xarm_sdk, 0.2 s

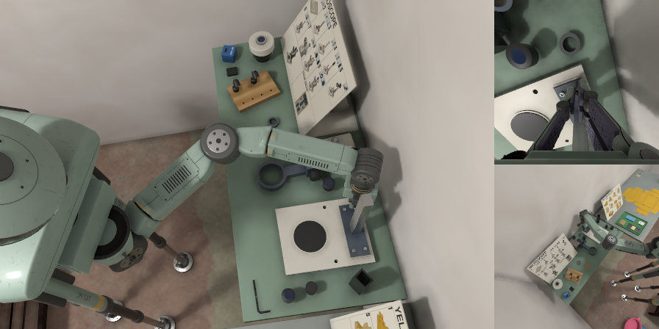R 806 274 63, 1 -4 -100, 100 -3 1, 4. Base. Camera 708 -187 1295, -18 39 -90, 97 21 -10
arm.set_servo_cartesian([806.0, 273.9, 62.5, 179.4, 2.2, 88.2])
arm.set_gripper_position(31)
base.move(0.0, 0.0, 0.0)

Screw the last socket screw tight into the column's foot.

arm.set_servo_cartesian([805.9, 273.8, 59.0, 179.3, 2.2, 88.2])
arm.set_gripper_position(18)
base.move(0.0, -0.1, 0.0)
